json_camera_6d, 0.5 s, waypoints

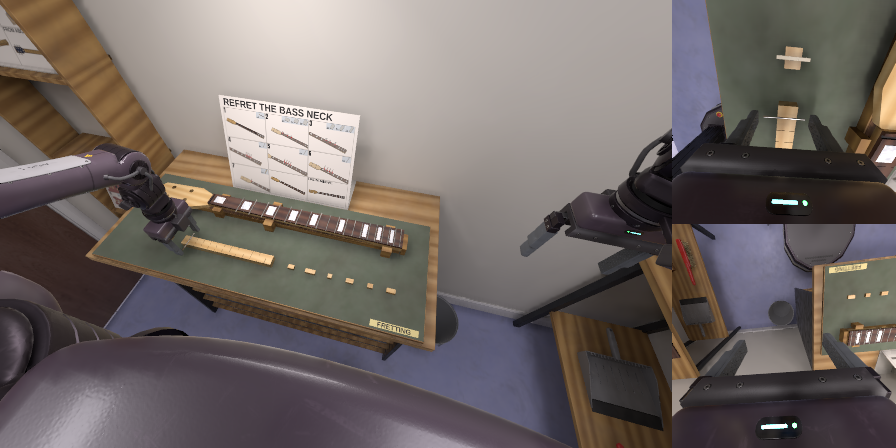R 380 54 422, 0 58 81, -96 -22 16, 110. L -432 45 744, 0 58 81, 25 -79 56, 72. Base. Head 16 54. Camera 680, 0 -58 -82
{"right": {"position": [0.380, 0.054, 0.422], "rotation": [-0.269, 0.784, -0.559, -0.963, -0.219, 0.156], "gripper": 0.110}, "left": {"position": [-0.432, 0.045, 0.744], "rotation": [-0.968, -0.205, 0.145, 0.251, -0.788, 0.562], "gripper": 0.072}, "base": [0.000, 0.000, 0.000], "head": [0.272, 0.950]}

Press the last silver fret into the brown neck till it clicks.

{"right": {"position": [0.380, 0.054, 0.422], "rotation": [-0.269, 0.784, -0.559, -0.963, -0.220, 0.154], "gripper": 0.110}, "left": {"position": [-0.432, 0.048, 0.749], "rotation": [-0.968, -0.204, 0.146, 0.251, -0.788, 0.562], "gripper": 0.032}, "base": [0.000, 0.000, 0.000], "head": [0.272, 0.950]}
